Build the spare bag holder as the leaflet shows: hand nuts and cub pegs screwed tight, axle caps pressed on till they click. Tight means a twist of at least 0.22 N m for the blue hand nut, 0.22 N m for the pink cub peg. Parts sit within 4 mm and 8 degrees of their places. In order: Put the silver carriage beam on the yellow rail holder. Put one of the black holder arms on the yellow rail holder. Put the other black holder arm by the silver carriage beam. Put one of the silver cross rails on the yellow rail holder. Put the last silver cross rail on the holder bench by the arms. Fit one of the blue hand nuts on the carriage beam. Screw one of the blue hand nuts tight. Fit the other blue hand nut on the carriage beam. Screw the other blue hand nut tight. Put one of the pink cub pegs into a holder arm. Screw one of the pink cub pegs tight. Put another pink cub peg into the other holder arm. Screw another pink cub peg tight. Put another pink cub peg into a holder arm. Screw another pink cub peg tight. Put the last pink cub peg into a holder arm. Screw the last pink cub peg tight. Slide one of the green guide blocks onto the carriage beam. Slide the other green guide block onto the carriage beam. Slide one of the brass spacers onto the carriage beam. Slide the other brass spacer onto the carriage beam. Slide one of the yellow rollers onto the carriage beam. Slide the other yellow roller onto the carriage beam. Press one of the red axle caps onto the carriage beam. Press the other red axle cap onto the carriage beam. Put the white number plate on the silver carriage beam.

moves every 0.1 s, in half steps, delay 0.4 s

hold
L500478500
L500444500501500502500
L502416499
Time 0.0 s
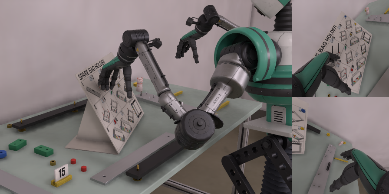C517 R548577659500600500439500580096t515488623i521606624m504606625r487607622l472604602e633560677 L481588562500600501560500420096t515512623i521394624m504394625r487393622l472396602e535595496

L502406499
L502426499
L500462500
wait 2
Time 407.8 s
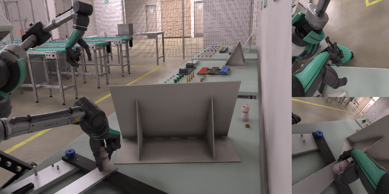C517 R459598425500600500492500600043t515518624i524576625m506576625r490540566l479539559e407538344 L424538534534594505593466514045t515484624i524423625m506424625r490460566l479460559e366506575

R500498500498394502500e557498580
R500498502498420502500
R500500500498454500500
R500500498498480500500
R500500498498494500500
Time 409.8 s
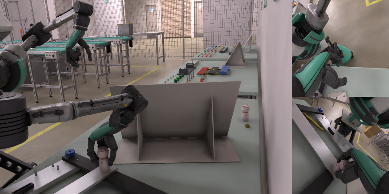C517 R459598425500600500405500531022t514528624i524565625m506566624r490540562l479539556e425539366 L425538534534594505593466514045t515484624i524423625m506424625r490460566l479460559e366507575

R496500500502612498500t503521493i499490497m501492497r499501498l500501498
R496500501502612500500t503519494i499492497
R496500501502606500500t503518495i498492498m500492497l500501499
R498500502500600500500t504517495r500501499l500501499
R498500502500594500500t504519494e457488473
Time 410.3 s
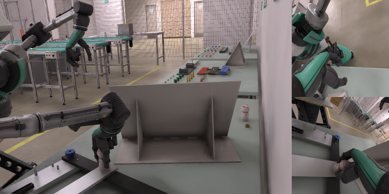C517 R459598425500600499470501595023t514528624i524565625m506566624r490540558l479540552e410538346 L424538534534594505593466514045t515484624i524423625m506424625r490460566l479460559e366507575

R498500502502590500500t505521494i498490498m499491497r500502499
R496500501500588498500t504523493i498489497m499490497
R496500501500588500500t505524492i498488496m500489496
R498500502500590500500t504523492
R498500502500596500500t504521493m500489496
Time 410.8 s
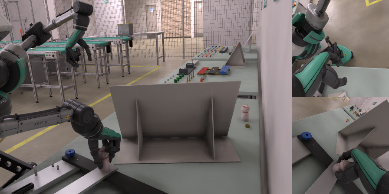C517 R459598425499600500547501588023t514528624i524566625m506567624r490542556l478541551e399537338 L424538534534594505593466514045t515484624i524423625m506424625r490460566l479460559e366506575

R498500502500606498500
R500500502500610498500e579498560
R500500502498612500500i499489497
R500498502498590500500
R500498502498556500500
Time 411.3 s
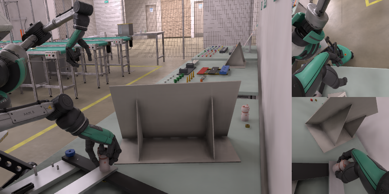C517 R458598425499600501596501528023t515529624i523566625m506567625r490543556l478542551e400537339 L424538534534594505593466514045t515484624i524423625m506424625r490460566l479460559e366506575

R500498500500526500500
R498498500
Rt503520494m500490496
hold
Rt502518494i498490497m500491496
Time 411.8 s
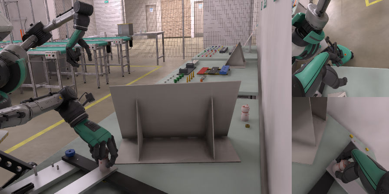C517 R459598425500600501590500456023t515528624i524566625m506566625r490543556l478542551e417538353 L424538534534594505593466514045t515484624i524423625m506424625r490460566l479460559e366507575

Rt501509498i499495499m500496499
R500498500500496500500t500499500i501500500m500500501
Ri500501500m500501500
R498500500500496500500t500499500i500502500m500502500
R498500500500484500500t500499500i499502500
R500500500500464500500t500497500i500503500m500503500
R500500500500436500500t500491500i500507500m500509500r500499504l501498502e453492454
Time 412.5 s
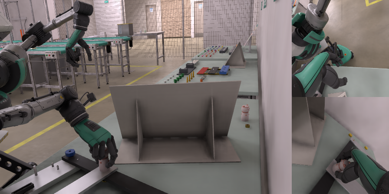C517 R459598425500600501590500456025t515527624i524567625m506567625r490543556l478542551e417538353 L424538534534594505593466514045t515484624i524423625m506424625r490460566l479460559e366507575

R498500498500412500500l500498505
R498498498500396500500m500504500r500497504l500499504
R498498498500392500500r500499505l500499503
R500498498502396500500r500499505l500500502
R500500498502404500500r500500504
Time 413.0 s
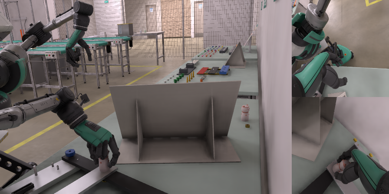C517 R459599426500600500599500488038t515521624i524574626m506575625r490542558l479540552e408537345 L424538534534594505593466514045t515484624i524423625m506424625r490460566l479460559e366507575

R502498498502410500500l501500502e489494495
R502498500502412500500i499500500r500500501
R502498500504412500500l500500502
R500500500502406500500l500500502
R500500498502400502500
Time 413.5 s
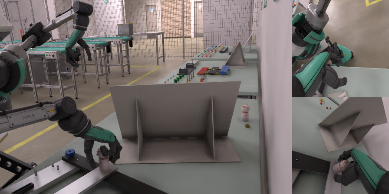C517 R458598425499600499577501564044t515517624i524576625m506577625r490540565l478539557e397538337 L424538534534594505593466514045t515484624i524423625m506424625r490460566l479460559e366507575

R500500500500392502500e561504544
R502498502500390502500
R502498502500390502500
R500500502500390502500e570506573
R500500500500390502500
